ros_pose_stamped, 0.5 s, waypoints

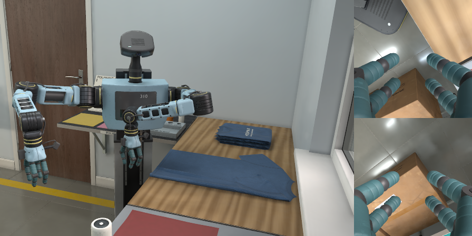R 508 -383 182, 0 2 -100, 87 49 1, 33, tips 19 -24 131, 19 25 132, -19 24 131, -19 -25 131. L 292 -32 135, 0 1 -100, 87 49 1, 32, tips 19 24 131, 19 -24 131, -19 -25 131, -19 25 131. Base. Camera 1684 -106 779, -94 18 -30, 18 98 5
right_pose: {position: {x: 0.5078, y: -0.3834, z: 0.1817}, orientation: {x: -0.506, y: -0.863, z: -0.007, w: 0.006}}
right_gripper: {position: 0.0329}
right_thumb: {thumb_x: 0.0186, thumb_y: -0.0241, thumb_z: 0.1309}
right_index: {index_x: 0.0186, index_y: 0.0250, index_z: 0.1316}
right_middle: {middle_x: -0.0186, middle_y: 0.0243, middle_z: 0.1312}
right_ring: {ring_x: -0.0186, ring_y: -0.0249, ring_z: 0.1312}
left_pose: {position: {x: 0.2924, y: -0.0320, z: 0.1348}, orientation: {x: -0.506, y: -0.863, z: -0.005, w: 0.000}}
left_gripper: {position: 0.0324}
left_thumb: {thumb_x: 0.0185, thumb_y: 0.0242, thumb_z: 0.1310}
left_index: {index_x: 0.0186, index_y: -0.0244, index_z: 0.1309}
left_middle: {middle_x: -0.0186, middle_y: -0.0249, middle_z: 0.1311}
left_ring: {ring_x: -0.0186, ring_y: 0.0247, ring_z: 0.1309}
base: {forward: 0.0000, left: 0.0000, turn_left: 0.000}

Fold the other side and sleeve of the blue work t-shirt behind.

right_pose: {position: {x: 0.5118, y: -0.4033, z: 0.1818}, orientation: {x: -0.525, y: -0.851, z: 0.002, w: -0.001}}
right_gripper: {position: 0.0332}
right_thumb: {thumb_x: 0.0186, thumb_y: -0.0240, thumb_z: 0.1310}
right_index: {index_x: 0.0186, index_y: 0.0249, index_z: 0.1316}
right_middle: {middle_x: -0.0186, middle_y: 0.0242, middle_z: 0.1312}
right_ring: {ring_x: -0.0186, ring_y: -0.0248, ring_z: 0.1312}
left_pose: {position: {x: 0.2773, y: -0.0525, z: 0.1319}, orientation: {x: -0.528, y: -0.849, z: 0.000, w: -0.003}}
left_gripper: {position: 0.0321}
left_thumb: {thumb_x: 0.0185, thumb_y: 0.0241, thumb_z: 0.1310}
left_index: {index_x: 0.0186, index_y: -0.0250, index_z: 0.1309}
left_ring: {ring_x: -0.0186, ring_y: 0.0253, ring_z: 0.1310}
